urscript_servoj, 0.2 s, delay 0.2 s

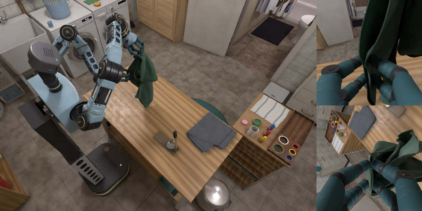R joints 140 4 -117 63 107 -105 -87, 540 -118 604, 33 -47 -81, -54 61 -58, 0, tips 19 -5 132, 19 11 133, -19 9 132, -19 -7 131. L joints 124 8 -128 125 -148 74 37, 502 -10 370, 91 -16 -39, -20 -98 -6, 0, tips 19 4 132, 19 -12 132, -19 -8 133, -19 8 132. Torso joints 893. Base. Camera -21 -810 1334, 41 40 -82, 70 -71 1
servoj([2.4395, 0.0724, -2.0342, 1.0984, 1.8673, -1.8309, -1.5250]) # right
rq_move(255) # right
set_thumb([0.019, -0.005, 0.132]) # right
set_index([0.019, 0.011, 0.133]) # right
set_middle([-0.019, 0.009, 0.132]) # right
set_ring([-0.019, -0.007, 0.131]) # right
servoj([2.1680, 0.1435, -2.2346, 2.1878, -2.5799, 1.2902, 0.6486]) # left
rq_move(255) # left
set_thumb([0.019, 0.004, 0.132]) # left
set_index([0.019, -0.012, 0.132]) # left
set_middle([-0.019, -0.008, 0.133]) # left
set_ring([-0.019, 0.008, 0.132]) # left
set_torso([0.893])
set_base([0.000, 0.000, 0.0000])

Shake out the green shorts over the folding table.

servoj([2.4739, 0.1822, -1.9977, 1.2676, 1.8530, -1.7581, -1.5773]) # right
rq_move(254) # right
set_thumb([0.019, 0.022, 0.115]) # right
set_index([0.019, -0.030, 0.104]) # right
set_middle([-0.019, -0.028, 0.104]) # right
set_ring([-0.019, 0.029, 0.105]) # right
servoj([2.3214, 0.2973, -2.3551, 2.3019, -2.6398, 1.0446, 0.4539]) # left
rq_move(254) # left
set_thumb([0.018, -0.023, 0.114]) # left
set_index([0.019, 0.027, 0.105]) # left
set_middle([-0.019, 0.030, 0.104]) # left
set_ring([-0.019, -0.028, 0.105]) # left
